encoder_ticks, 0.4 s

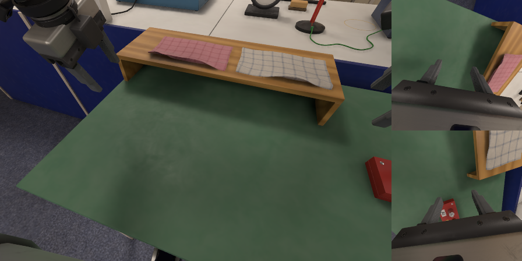R joints 116 65 -97 123 -88 91 -24, 406 -261 183, 29 -5 -95, 94 -14 30, 67. L joints 101 68 -80 123 92 -93 -43, 404 260 182, 29 -4 -96, 95 -14 29, 67. Torso joints 323. Base. Head 11 51. Camera 115 14 391, 62 12 -77, 18 -98 0
3365,2790,944,3449,1048,3083,1773,67,3194,2822,1141,3445,3093,988,1553,67,323,0,0,2048,2168,2624

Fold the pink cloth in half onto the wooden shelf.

done
